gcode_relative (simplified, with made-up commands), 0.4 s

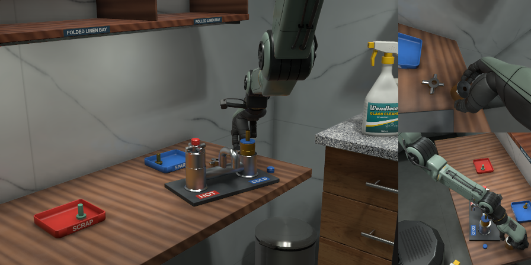R 465 -569 38, 0 0 -100, 59 -81 0, 60, tips 19 16 149, 31 95 150, 8 95 150, -13 50 72. Camera -122 720 517, 48 -83 -29, -87 -49 -1

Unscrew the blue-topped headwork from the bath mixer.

G91 G1 X-1.0 Y1.0 Z25.9 A0.0 B0.0 C-0.7 S54.7
M100 (thumb) 0.5 4.4 0.0
M100 (index) -1.0 -2.8 0.0
M100 (middle) 0.0 -2.2 0.1
M100 (ring) 0.0 -2.1 6.4
